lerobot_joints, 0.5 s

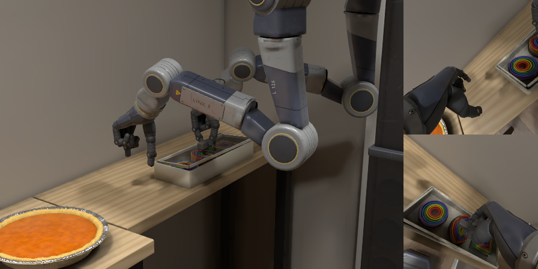R joints -26 4 -10 98 -19 -76 38, 418 -29 73, -7 1 -100, 100 -3 -7, 5, tips 16 33 124, 16 61 125, 7 45 63, -10 43 56, -22 42 51. L joints -21 -3 31 109 15 -71 -21, 433 222 102, 0 0 -100, -98 20 0, 48, tips 15 -4 124, 15 -90 125, 6 -44 74, -10 -40 66, -21 -39 60. Torso joints 745. Base. Camera -518 1290 611, 56 -77 -31, -81 -58 -1
{"right_j1.pos": -25.7, "right_j2.pos": 4.1, "right_j3.pos": -10.1, "right_j4.pos": 98.3, "right_j5.pos": -19.1, "right_j6.pos": -75.7, "right_j7.pos": 37.9, "right_grip.pos": 5, "right_thumb_x.pos": 16.1, "right_thumb_y.pos": 32.8, "right_thumb_z.pos": 124.4, "right_index_x.pos": 16.1, "right_index_y.pos": 60.8, "right_index_z.pos": 125.4, "right_middle_x.pos": 6.7, "right_middle_y.pos": 45.2, "right_middle_z.pos": 63.0, "right_ring_x.pos": -10.3, "right_ring_y.pos": 43.0, "right_ring_z.pos": 55.7, "right_little_x.pos": -22.0, "right_little_y.pos": 42.2, "right_little_z.pos": 50.9, "left_j1.pos": -21.1, "left_j2.pos": -3.4, "left_j3.pos": 31.0, "left_j4.pos": 109.2, "left_j5.pos": 14.7, "left_j6.pos": -71.5, "left_j7.pos": -21.3, "left_grip.pos": 50, "left_thumb_x.pos": 15.1, "left_thumb_y.pos": -4.0, "left_thumb_z.pos": 124.1, "left_index_x.pos": 15.3, "left_index_y.pos": -90.2, "left_index_z.pos": 125.4, "left_middle_x.pos": 6.5, "left_middle_y.pos": -43.6, "left_middle_z.pos": 74.1, "left_ring_x.pos": -9.6, "left_ring_y.pos": -40.1, "left_ring_z.pos": 65.6, "left_little_x.pos": -21.4, "left_little_y.pos": -39.1, "left_little_z.pos": 59.8, "t1.pos": 744.6, "forward.pos": 0.0, "left.pos": 0.0, "turn_left.pos": 0.0}

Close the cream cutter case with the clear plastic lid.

{"right_j1.pos": -26.4, "right_j2.pos": 0.9, "right_j3.pos": -10.8, "right_j4.pos": 98.6, "right_j5.pos": -23.3, "right_j6.pos": -70.0, "right_j7.pos": 41.1, "right_grip.pos": 0, "right_thumb_x.pos": 16.2, "right_thumb_y.pos": 45.7, "right_thumb_z.pos": 121.0, "right_index_x.pos": 16.9, "right_index_y.pos": 49.6, "right_index_z.pos": 122.3, "right_middle_x.pos": 6.7, "right_middle_y.pos": 45.3, "right_middle_z.pos": 63.1, "right_ring_x.pos": -10.5, "right_ring_y.pos": 43.3, "right_ring_z.pos": 55.4, "right_little_x.pos": -21.7, "right_little_y.pos": 42.2, "right_little_z.pos": 51.0, "left_j1.pos": -21.1, "left_j2.pos": -3.4, "left_j3.pos": 31.0, "left_j4.pos": 109.2, "left_j5.pos": 14.8, "left_j6.pos": -71.5, "left_j7.pos": -21.3, "left_grip.pos": 50, "left_thumb_x.pos": 15.1, "left_thumb_y.pos": -4.3, "left_thumb_z.pos": 124.1, "left_index_x.pos": 15.3, "left_index_y.pos": -90.2, "left_index_z.pos": 125.4, "left_middle_x.pos": 6.5, "left_middle_y.pos": -43.7, "left_middle_z.pos": 73.5, "left_ring_x.pos": -9.7, "left_ring_y.pos": -40.3, "left_ring_z.pos": 65.2, "left_little_x.pos": -21.4, "left_little_y.pos": -39.3, "left_little_z.pos": 59.4, "t1.pos": 744.6, "forward.pos": 0.0, "left.pos": 0.0, "turn_left.pos": 0.0}
